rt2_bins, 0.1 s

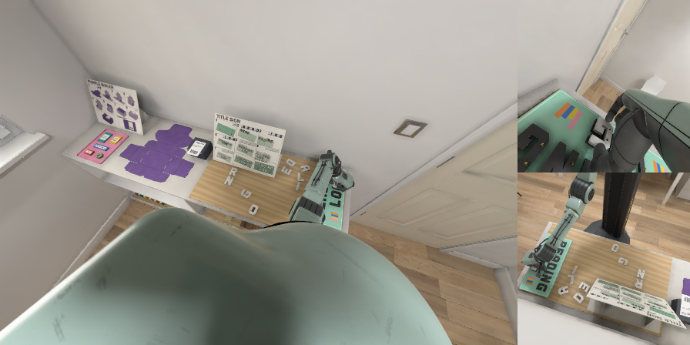R 727 -1 49, 5 2 -100, 37 -93 0, 30, tips 22 23 130, 22 90 132, 8 54 76, -13 51 68. Base. Head 41 58. Camera 82 45 937, 40 34 -85, 65 -76 0

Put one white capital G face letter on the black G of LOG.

0 128 128 127 128 128 128 220 128 128 128 128 128 128 128 128 128 128 128 128 128 128 128 128 128
